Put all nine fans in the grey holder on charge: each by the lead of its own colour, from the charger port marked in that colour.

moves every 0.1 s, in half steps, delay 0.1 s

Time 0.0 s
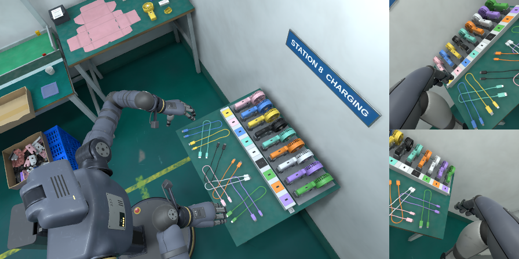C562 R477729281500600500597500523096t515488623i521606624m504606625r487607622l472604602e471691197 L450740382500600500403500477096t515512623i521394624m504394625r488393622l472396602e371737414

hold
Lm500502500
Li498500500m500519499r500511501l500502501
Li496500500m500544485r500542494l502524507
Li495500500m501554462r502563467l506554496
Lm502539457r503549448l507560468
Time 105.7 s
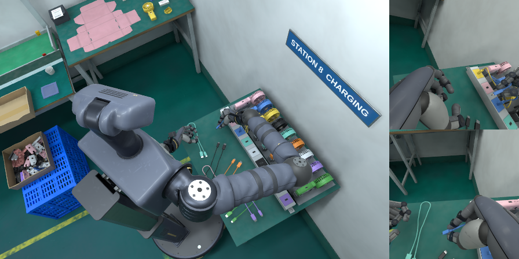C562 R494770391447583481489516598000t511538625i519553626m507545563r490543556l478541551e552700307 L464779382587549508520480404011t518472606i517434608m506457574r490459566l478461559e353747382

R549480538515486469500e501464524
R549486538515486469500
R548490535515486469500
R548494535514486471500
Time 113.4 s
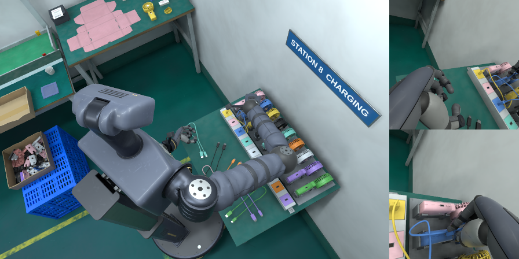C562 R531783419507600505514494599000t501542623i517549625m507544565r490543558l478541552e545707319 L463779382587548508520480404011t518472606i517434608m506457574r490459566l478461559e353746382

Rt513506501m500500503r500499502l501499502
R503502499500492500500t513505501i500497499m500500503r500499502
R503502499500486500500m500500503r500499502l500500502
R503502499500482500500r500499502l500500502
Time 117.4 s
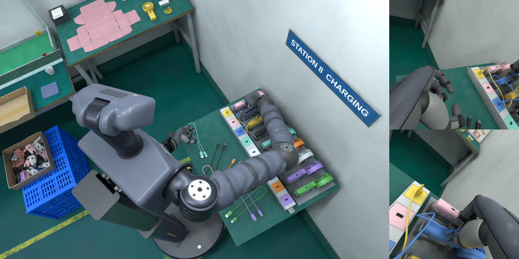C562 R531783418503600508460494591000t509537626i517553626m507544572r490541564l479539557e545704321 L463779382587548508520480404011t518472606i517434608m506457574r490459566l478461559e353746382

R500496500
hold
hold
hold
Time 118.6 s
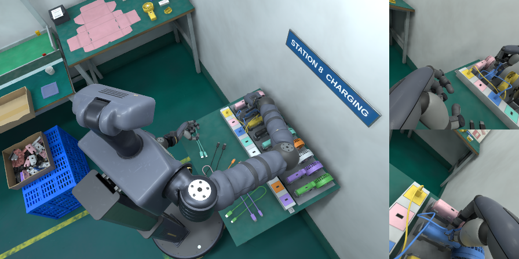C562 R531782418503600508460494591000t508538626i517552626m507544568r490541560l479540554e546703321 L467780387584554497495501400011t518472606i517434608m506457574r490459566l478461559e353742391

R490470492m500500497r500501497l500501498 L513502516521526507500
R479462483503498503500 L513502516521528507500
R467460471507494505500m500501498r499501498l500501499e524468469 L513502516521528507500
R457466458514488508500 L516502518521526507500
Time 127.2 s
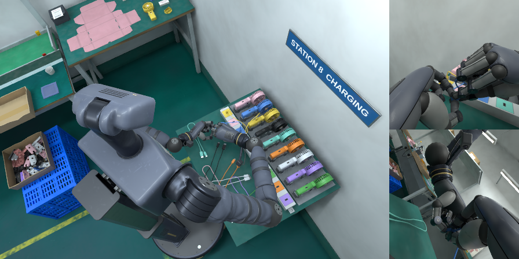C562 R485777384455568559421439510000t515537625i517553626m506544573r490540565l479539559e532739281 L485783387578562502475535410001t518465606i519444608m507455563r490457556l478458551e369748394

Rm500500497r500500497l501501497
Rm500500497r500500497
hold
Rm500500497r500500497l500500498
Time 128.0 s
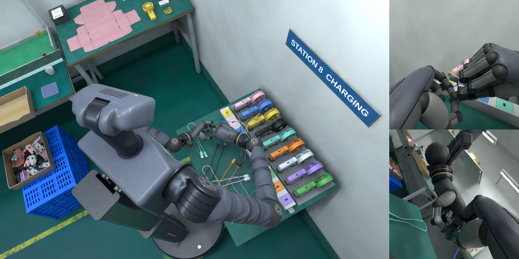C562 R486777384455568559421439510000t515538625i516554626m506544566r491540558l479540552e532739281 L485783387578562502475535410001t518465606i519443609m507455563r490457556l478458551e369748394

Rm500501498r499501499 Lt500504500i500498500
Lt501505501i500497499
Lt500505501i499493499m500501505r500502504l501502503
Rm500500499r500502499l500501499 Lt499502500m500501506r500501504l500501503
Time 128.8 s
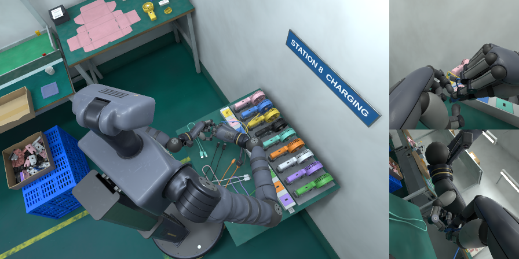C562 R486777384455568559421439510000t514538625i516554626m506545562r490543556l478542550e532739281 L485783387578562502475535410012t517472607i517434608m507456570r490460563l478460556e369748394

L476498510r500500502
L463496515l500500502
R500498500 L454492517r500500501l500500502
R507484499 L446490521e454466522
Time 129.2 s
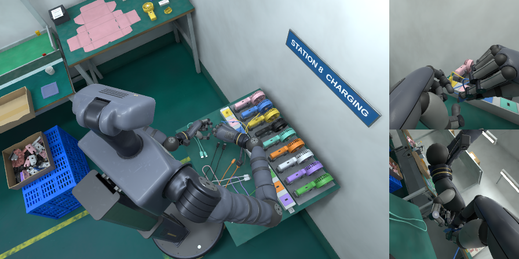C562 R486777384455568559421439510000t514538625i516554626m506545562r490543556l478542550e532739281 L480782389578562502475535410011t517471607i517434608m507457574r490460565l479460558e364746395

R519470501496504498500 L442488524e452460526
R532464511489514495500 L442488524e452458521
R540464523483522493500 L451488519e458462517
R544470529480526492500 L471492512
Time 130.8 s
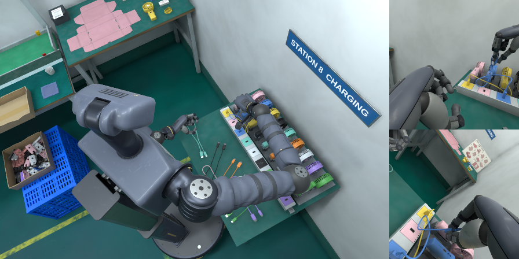C562 R521767409506597524445483582000t514538625i516554626m506545562r490543556l478542550e551706304 L464779395578562502475535410011t517471607i517434608m507457574r490460566l479460560e350734401

R542524539480526492500
R537530531486518492500
R526534520493508495500
R513522510
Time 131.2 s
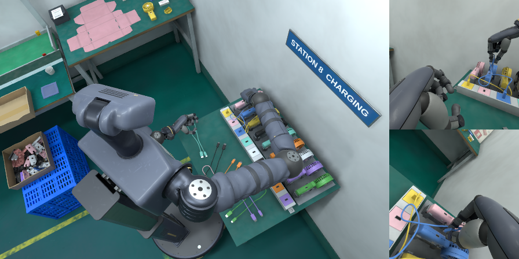C562 R530772417515599508460499592000t515538625i516554626m506545562r490543556l478542550e547705316 L464779396578562502475534410011t517471607i517434608m507457574r490460566l479460560e350734401

R504506502500502500500
hold
hold
R497514501501502498500
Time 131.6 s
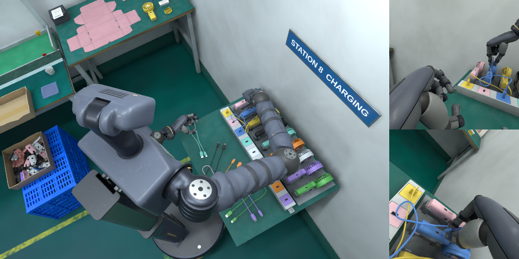C562 R532775418516599506462500592000t515538625i516554626m506545562r490543556l478542550e546706317 L464779395578562502475535410011t517471607i517434608m507457574r490460566l479460560e350734401

R496528500502504496500
R496528498501504498500
R499522497
hold
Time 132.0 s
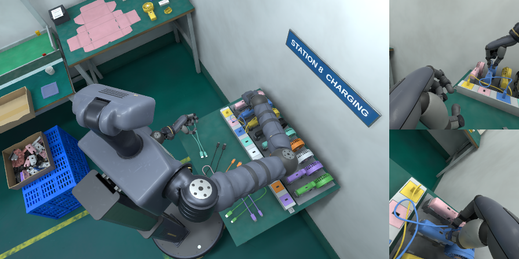C562 R531779418517598507464500593000t515538625i516554626m506545562r490543556l478542550e545708318 L464779395578562502475535410011t517471607i517434608m507457574r490460566l479460560e350734401

R500504500
hold
hold
R500502500503502499500
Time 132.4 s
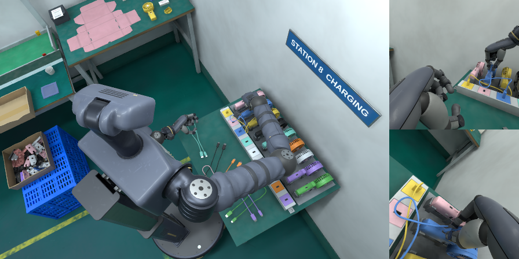C562 R531781418517598506464500593000t515538625i516554626m506545562r490543556l478542550e544709318 L464779395578562502475535410011t517471607i517434608m507457574r490460566l479460560e350734401

R501504503
R503508503
R503510503
R502510501
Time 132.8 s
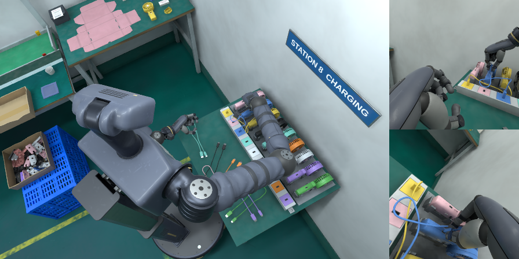C562 R532782418518598507465499594000t515538626i516554626m506545562r490543556l478542550e544710318 L464779395578562502475535410011t517471607i517434608m507457574r490460566l479460560e350734401

R501508498
R499508497
hold
hold
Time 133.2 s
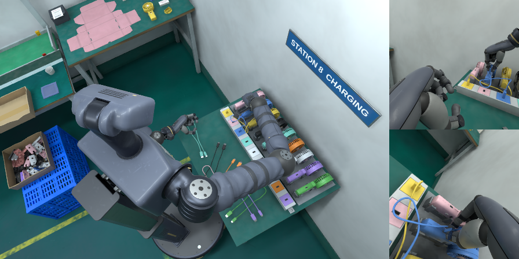C562 R532782418518598508465499594000t514538625i516554626m506545562r490543556l478542550e544710318 L464779395578562502475535410011t517471607i517434608m507457574r490460566l479460560e350734401

R501506498498502499500t502519493i503482493l500500501e501496503
R501506498498506499500t503525490i504476490m500500501e501496503
R501508498500506500500t504526490i505475489
R501510498500506500500t504525490
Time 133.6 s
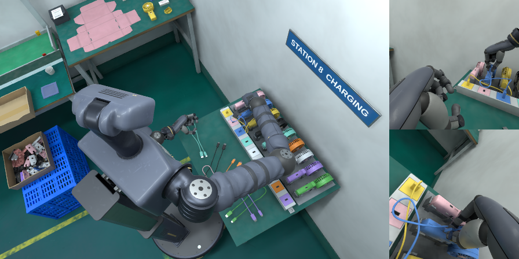C562 R532782418518598507467500594000t513539625i517554626m506545563r490543556l478542551e544710318 L464779395578562502475535410011t517471607i517434608m507457574r490460566l479460560e350734401

R502514496t504525490
R502514494
hold
R502514496
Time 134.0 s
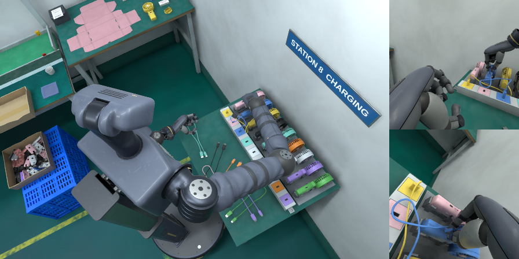C562 R532783418519598507469499595000t513539625i516554626m506545563r490543556l478542551e544710318 L464779395578562502475535410011t517471607i517434608m507457574r490460566l479460560e350734401

hold
hold
R504512495497504501500t506529487i506471486
R502514494497510501500t506535483i507465481
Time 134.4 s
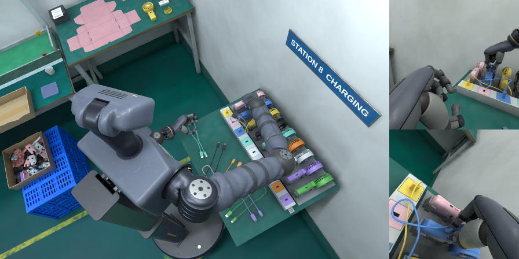C562 R532783418518598507469499595000t512539625i516554626m506545563r490543556l478542551e544710318 L464779395578562502475535410011t517471607i517434608m507457574r490460566l479460560e350734401

R502516494498512499500t507536482i508464480
R503520493498510499500m500500499
R504524491
R506526490497502501500
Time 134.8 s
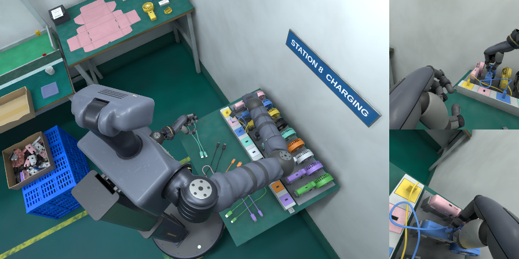C562 R531783418519598506476498597000t511540625i516554626m506545563r490543556l478542551e543712318 L464779395578562502475535410011t517471607i517434608m507457574r490460566l479460560e350734401

R506528490
R506528490
hold
hold
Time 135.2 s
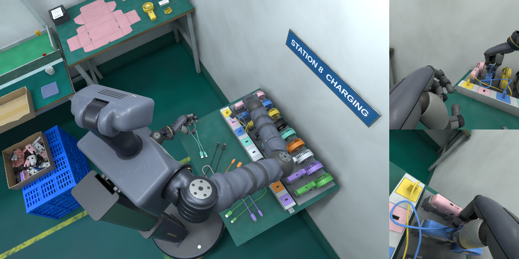C562 R531784418518598507477498597000t511540625i516554626m506545562r490543556l478542551e543712317 L464779395578562502475535410011t517471607i517434608m507457574r490460566l479460560e350734401

hold
R506514492
R506504492t507525488i505474487m500499503r500499502l501499501
R506504492t505505497i501494496m500498507r500499504l501498505
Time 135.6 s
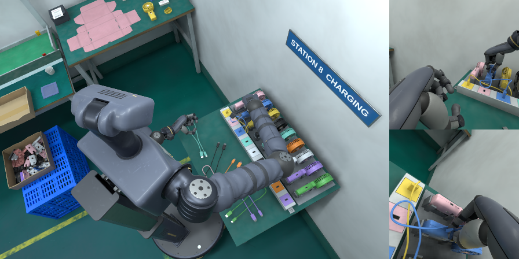C562 R531784418518598506477498597000t511540624i516554626m506545562r490543556l478542551e543712317 L464779395578562502475535410011t517471607i517434608m507457574r490460566l479460560e350734401

R505504493t504491500i499508499m500500508r500497507l501498506
R503498493t503488500i499510499m500500508r500498507l500499503
R502488494t503488500i499510499l500500502
R499472491t500495500i499507499m500500503l500500502
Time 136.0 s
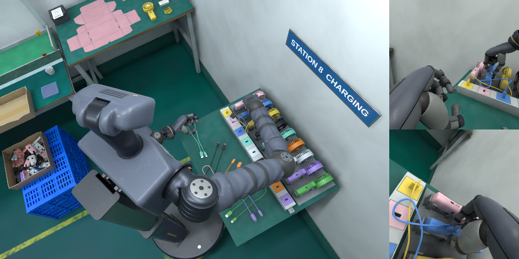C562 R532784416518598505477499597008t515531624i515563625m506544573r490540564l478540557e544712316 L464779395578562502475535410011t517471607i517434608m507457574r490460566l479460560e350734401

R495462481i500502500r500500502
R487462460500504500500i500499501
R479468437500508500500i500497501l500500501e526488444
R474478417501516503500
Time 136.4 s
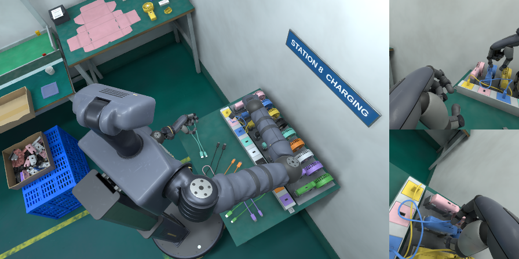C562 R530776410519598505479499598012t515528624i515567625m506544574r490540566l478540559e547709311 L464779396578562502475534410011t517471607i517434608m507457574r490460566l479460560e350734401

R473486415502522505500l501499501
R482494445500516504500
hold
R499502502
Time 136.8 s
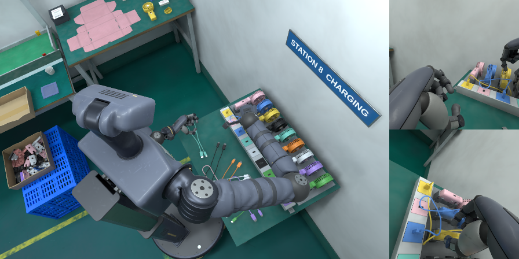C562 R526773396517599504491497600011t515528624i515565626m506544574r490540566l479539560e551711297 L464779395578562502475535410011t517471607i517434608m507457574r490460566l479460560e350734401

hold
hold
hold
R499500497
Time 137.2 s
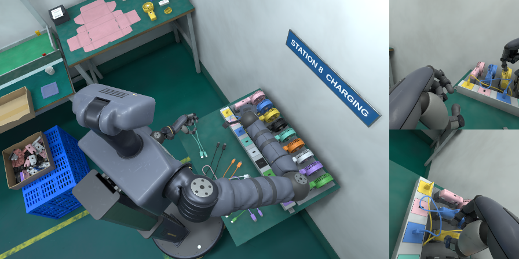C562 R526773396517599503490498600011t515528624i515565626m506544574r490540566l479539560e551711297 L464779396578562502475535410011t517471607i517434608m507457574r490460566l479460560e350734401

hold
R500502500
hold
hold
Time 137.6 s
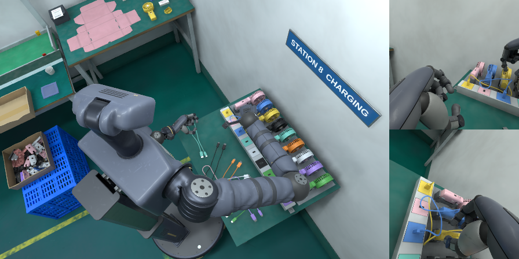C562 R525774396517599503490498600011t515528624i515565626m506544574r490540566l479539560e551711297 L464779395578562502475534410011t517471607i517434608m507457574r490460566l479460560e350734401

hold
Ri500502500
Rt500491502i499512502
Rt500477502i499527501
Rt500466500i500534498
Rt500470497i501527496
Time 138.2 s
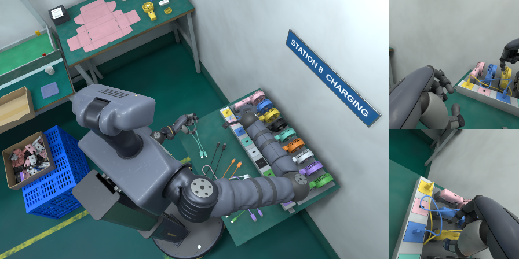C562 R525774396517599503490498600028t515518626i514579628m506544574r490540566l479539560e551711297 L464779395578562502475535410011t517471607i517434608m507457574r490460566l479460560e350734401

hold
hold
hold
hold
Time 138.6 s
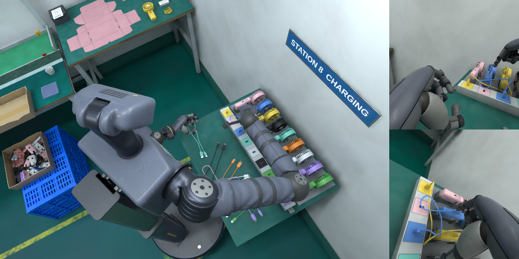C562 R525774396517599503490498600071t515489623i515605624m506544574r490540566l479539560e551711297 L464779395578562502475535410011t517471607i517434608m507457574r490460566l479460560e350734401

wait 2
Lt501503505i499495507
Lt500515514i497483515
Lt501529517i498469515
Lt500534510i499471507
Lt499524502i501483501
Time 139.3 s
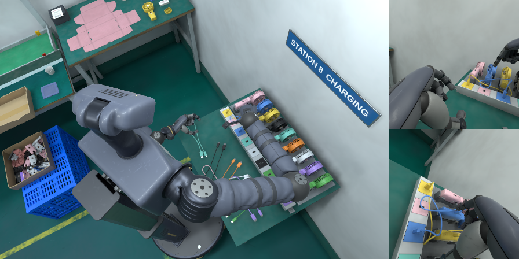C562 R525774396517599503490498600072t515488623i515605624m506544574r490540566l479539560e551711297 L464779395578562502475535410037t518487621i514414624m507457574r490460566l479460560e350734401

Lt497512498i501492499
hold
hold
hold
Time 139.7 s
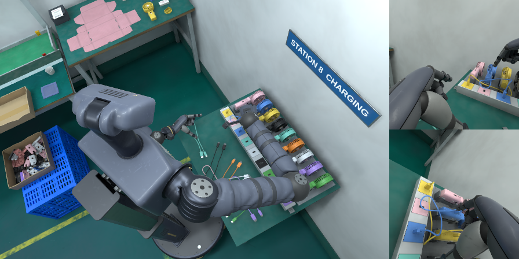C562 R525774396517599503490498600072t515488623i515605624m506544574r490540566l479539560e551711297 L464779395578562502475535410071t515512623i516396624m507457574r490460566l479460560e350734401

R492500473500508500500t500506501i499494501 L500498500t500494502i500502501
R483500447501518503500t500515501i499484501 L500496500t500485501i500511501
R478500432503522503500t500515499i500484497 Lt500485501i500512501
R476502427503524503500t500512494i500487491 Lt500490500i500512500
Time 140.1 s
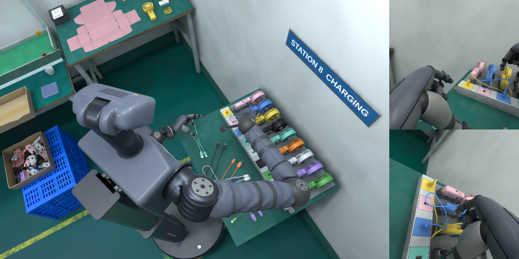C562 R523774389516599503499497600055t515499624i515593625m506544574r490540566l479539560e551712293 L464779396578562502475534410056t515501625i516404626m507457574r490460566l479460560e350734401

R473506419500526504500t500512486i501488483e494514441 L500498500t499490500i499511500
R472508412500528506500t501510485i501489487e491512438 Lt500489500i500512500
R470510407502530505500t501511489i501490493e488512434 L500500500t500489500i500511500
R470512407502532505500t501512495i501490499 Lt500490500i500512500
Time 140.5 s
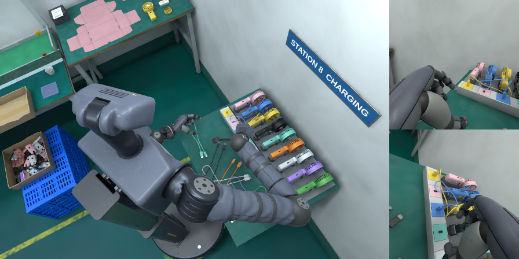C562 R517775370512599501519496598030t516515610i516576608m506544574r490540566l479539560e549716279 L464778396578562502475534410035t515488625i515419626m507457574r490460566l479460560e350734401

R470514407502532505500t501510498i501495500 Lt500491500i500512500
R469514409502532505500t501502499i501495500 Lt500492500i500513500
R469516409500532506500t500499500 Lt500490500i500506500
R471518410500532506500t500499500 Lt500499499
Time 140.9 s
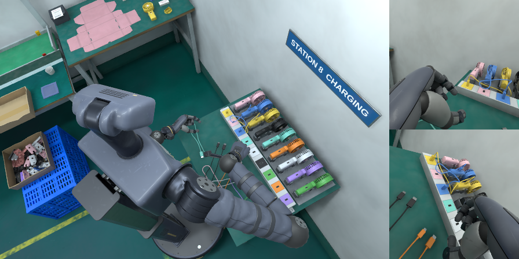C562 R510778350508600501543495590017t517524606i517568608m506544574r490540566l479539560e545719264 L464778395578562502475535410017t515477625i515434626m507457574r490460566l479460560e350734401

R471522410502532505500t500503500e479502448 Lt501494498i501507498m500500499r500500499l500500499
R469522409502532505500t500501499i500498499 Lt500496500i500502500m500499500r500500501l500501500
R469524409500532504500t501506498i501493497m500500498r500500498l500500498 Lt500497500i500503500r499500500
R471526410500532504500t500502499i500498499m500499500r500500499l500501500 Lt500495499i500505499m500500498r500500499l501500499
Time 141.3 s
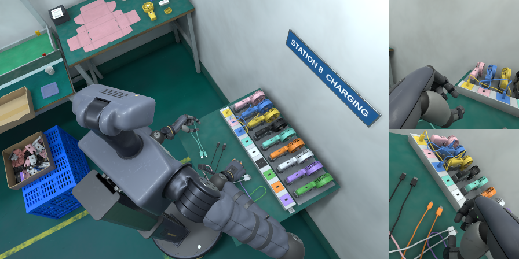C562 R504782330504600501564497577014t517525606i518565607m506544574r490540566l479539560e540719252 L464778395578562502475535410009t515471624i516438625m507456574r490460566l478461559e350734401

R470528411502532505500t500501501i499503501m500500501l500500501 Lt500499500i500499500m499500500r500500501l501500500
R469528413502530505500m500500501r500500501l500500501 Lr500500501
R472532417502530505500e479494467 Ll500500501
R474536422500528504500e484498476 Lm500500501
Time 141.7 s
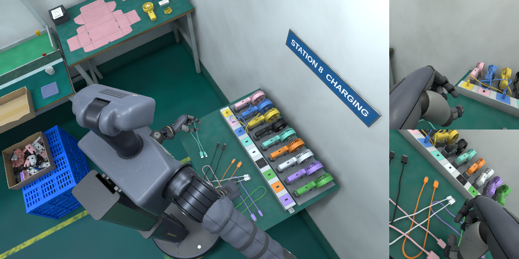C562 R497788310501600502580498560013t517527606i517566608m506544574r490540566l479539560e534719241 L464778395578562502475535410007t515469624i516438625m506456574r490460566l479461559e350734401

R479540435500518504500
R483540452499510502500
R491526475
hold
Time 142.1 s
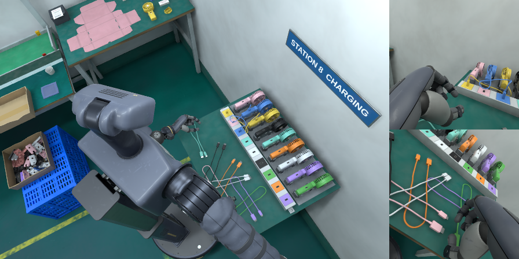C562 R493797297499600503587500549013t517527607i517567608m506544574r490540566l479539560e530719237 L464778395578562502475535410008t515470624i516437625m506456575r490460566l479461560e350734401

hold
hold
hold
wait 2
R501500503
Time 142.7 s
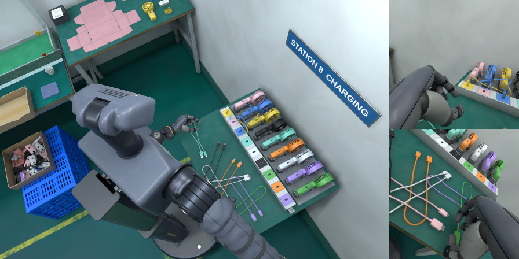C562 R493797297499600502587500549013t517527607i517567608m506544574r490540566l479539560e530719237 L464778395578562502475535410008t515470624i516437625m506456575r490460566l479461560e350734401

hold
hold
hold
R501522503507500505500
R504544506512502507500
